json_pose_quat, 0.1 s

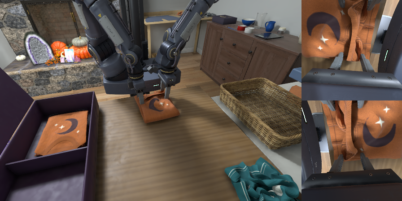R 290 -53 36, 0 7 -100, 100 7 0, 50. L 280 77 36, 0 -8 -100, -100 -7 1, 50. Base. Camera 888 -129 485, -77 17 -61, 23 97 -3
{"right": {"position": [0.290, -0.053, 0.036], "rotation": [0.024, -0.682, -0.730, -0.023], "gripper": 0.050}, "left": {"position": [0.280, 0.077, 0.036], "rotation": [0.029, 0.730, -0.683, 0.025], "gripper": 0.050}, "base": [0.000, 0.000, 0.000]}

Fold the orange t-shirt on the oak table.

{"right": {"position": [0.287, -0.052, 0.038], "rotation": [0.046, -0.683, -0.729, -0.008]}, "left": {"position": [0.278, 0.077, 0.038], "rotation": [0.045, 0.730, -0.682, 0.004]}}
